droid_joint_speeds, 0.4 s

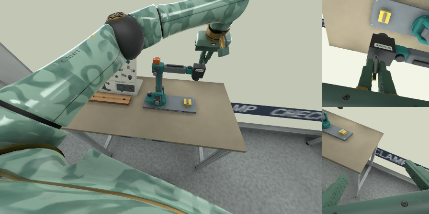R joints 143 18 98 127 31 133 122, 290 -471 352, 77 40 -50, 61 -69 38, 110. L joints 104 0 -85 53 110 -110 -79, 626 14 328, 35 7 -93, -23 97 -1, 12. Torso joints 370. Base. Head 21 52. Camera 125 26 580, 57 22 -79, 36 -93 0

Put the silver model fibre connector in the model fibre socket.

[0.00, 0.00, 0.00, 0.00, 0.00, 0.00, 0.00, 0.00, -0.01, -0.04, 0.00, -0.06, -0.02, 0.01, -0.03, 0.93, 0.000, 0.000, 0.000, 0.000, 0.00, 0.00]
